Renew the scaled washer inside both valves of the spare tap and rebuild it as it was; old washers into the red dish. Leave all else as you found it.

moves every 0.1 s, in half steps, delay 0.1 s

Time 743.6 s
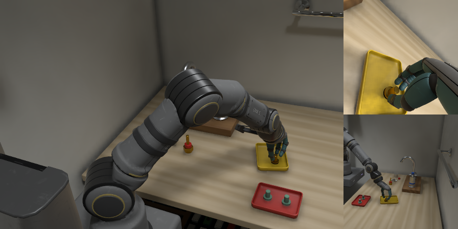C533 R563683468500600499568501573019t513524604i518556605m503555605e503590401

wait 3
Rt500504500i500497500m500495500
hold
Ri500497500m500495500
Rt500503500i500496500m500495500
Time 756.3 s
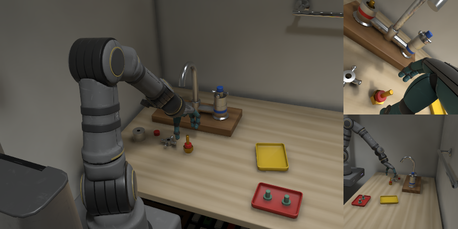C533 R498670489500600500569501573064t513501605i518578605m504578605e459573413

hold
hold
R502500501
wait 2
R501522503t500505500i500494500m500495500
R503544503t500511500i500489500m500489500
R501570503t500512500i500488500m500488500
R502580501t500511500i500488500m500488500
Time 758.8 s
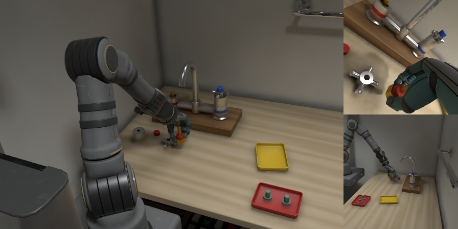C533 R490676493500600500569500572023t513520604i518554605m503556605e455575419

R399412570t500513497i500492498
R409430589t501514497m500494498
R426450608500502500500i499492498
R458472625t501513497
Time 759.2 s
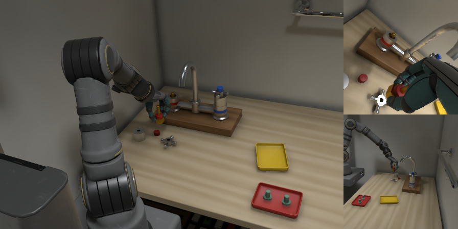C533 R475662503500600500570500572022t513520604i518554605m503556605e454574416

R490488636
R529496635
R558500631502502501500
R583500620
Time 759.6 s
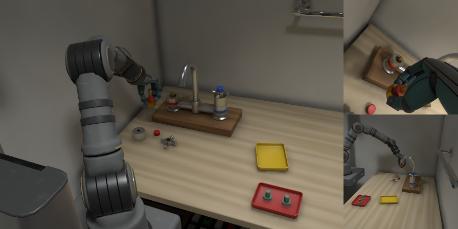C533 R470659523500600499570500571021t513521604i518554605m503556605e452581430

R591500608502502501500
R586500587
R569500562
R547500536
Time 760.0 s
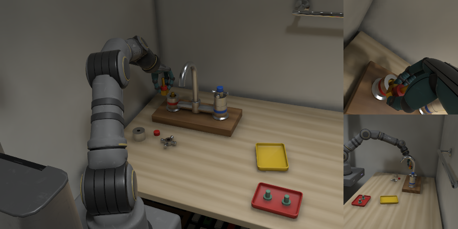C533 R482659541500600499571501570021t513521604i518554605m503556605e457594444

R526498517
hold
hold
hold
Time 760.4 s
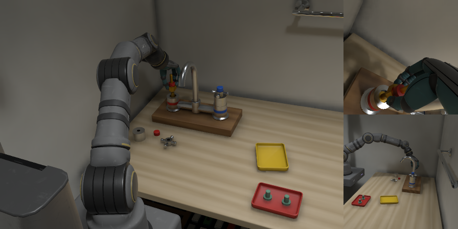C533 R487659545500600499571500570021t513521604i518554605m503556605e461599448

hold
R502504501503504499500
R501508503503508499500
R499514502
R499514502
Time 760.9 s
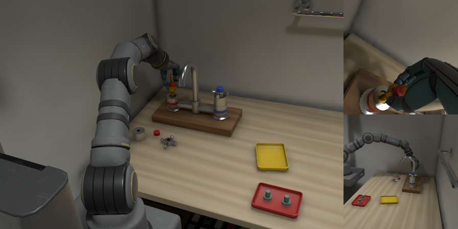C533 R488660546500600500572499569021t513521604i518554605m503556605e460600448

R500518500500502500500
R503522499
R503524499
R503524499
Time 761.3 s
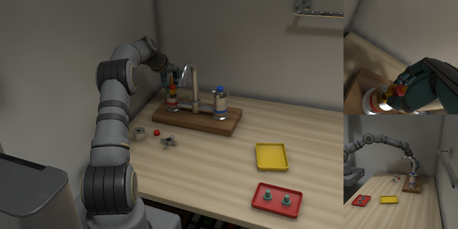C533 R487662546501600501574499568021t513521604i518554605m503556605e460601449

hold
R500508500500502500500
R500502500500514500500
R503500499500528500500
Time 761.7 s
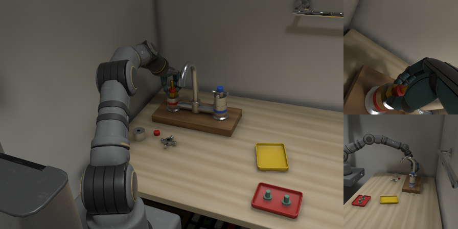C533 R487666546501600501574499568021t513521604i518554605m503556605e459602450

R503500499500542500500
R501500498500548500500
R501500498500538500500
hold
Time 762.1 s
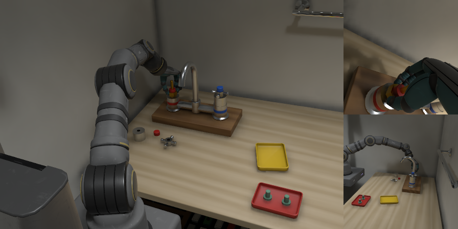C533 R487666546501600500584499554021t513521604i518554605m503556605e458606452

R501500498500510500500
hold
hold
hold
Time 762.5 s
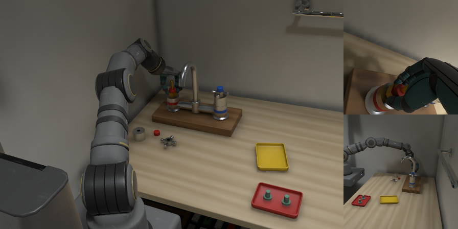C533 R487666546501600500589499545021t512521604i518554605m503556605e457610454

R501500498500498500500t501510498i500494498m501495499
R501500498500496500500t500503499i500498499m500498499
Rt500499500i500501500m500501500
Rt500499500i500501500m500501500
Rt500498500i500502500m500502500
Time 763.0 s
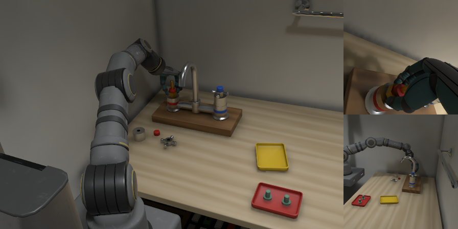C533 R487666546501600500589499546023t513520604i518555605m503557605e457609454

R497500503500496500500t500498500i500502500m500502500
R479502518499484502500t500494500i499507500m500506500
R462502529499468502500t500495500i499508500
R464502511499454502500t500497500i500506500m500505500
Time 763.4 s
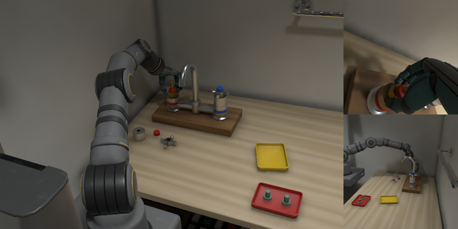C533 R486666547501600500587499549032t513516604i518560605m503562606e457610454

R480502478499450502500
R514500448500458500500t500501500m501500500
R542498434500470500500
R562500445m500496499
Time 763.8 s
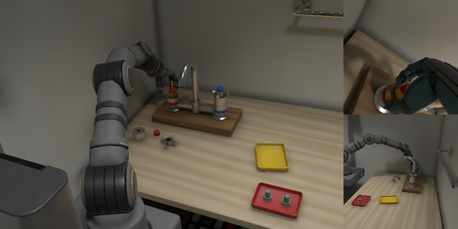C533 R483666545500600500572500569039t513515604i518564605m504569606e457602450

R569500467m499492498
R552498503499498502500i498493499m499496499
R527498537m500499500
R490500558i500499500m500501500
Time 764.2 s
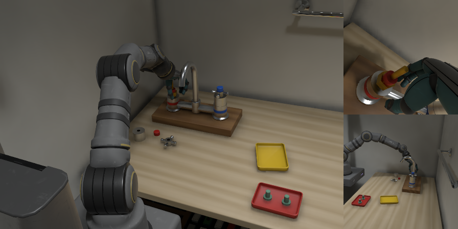C533 R492666541500600500569500573035t513515604i518564605m503563605e461596446

R460500565
R438500548m500501500
R431500529t506504500
R449500495t507508500
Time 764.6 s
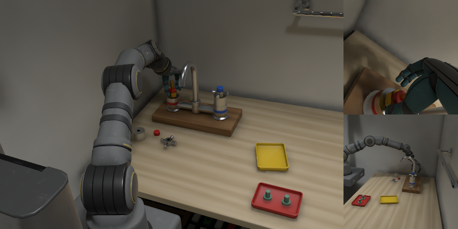C533 R487666549500600500569500573040t509510604i518564605m503564605e462605451

R478498460t503503500
R513496439t500501500
R543498432
R565500447
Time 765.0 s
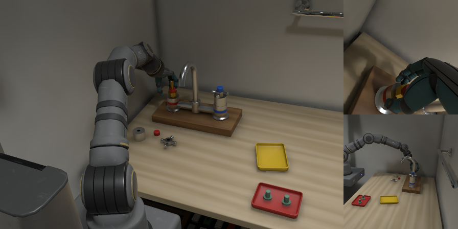C533 R483666545500600500569500573038t513516604i518564605m504569606e458601449

R569500467m499492499
R552500503t500499500i498493499
R525500536m500499500
R490500558i500499500
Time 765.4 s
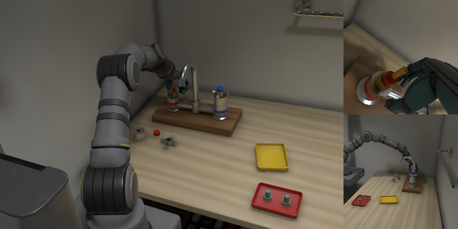C533 R492666541500600500569500573035t513515604i518564605m503563605e461596446

R461500563
R441500547
R431498529t505505500
R449500495t506508500
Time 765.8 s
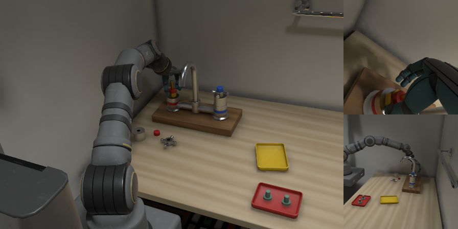C533 R487666549500600500569500573040t510510604i518563605m504563605e462605451

R475498462t502504500
R513498439t500501500
R543498432
R565500447t499499500
